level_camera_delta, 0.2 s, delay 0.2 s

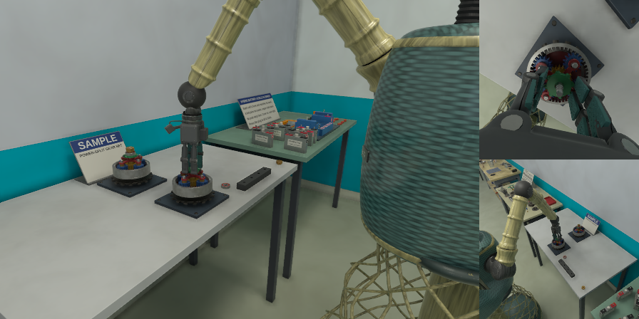R -145 354 945, -1 100 1, 16 -1 99, 47. Base. Camera 483, 1 33 94, 100 -3 0

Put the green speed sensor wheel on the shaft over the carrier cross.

R501500500500500500515 B500500500
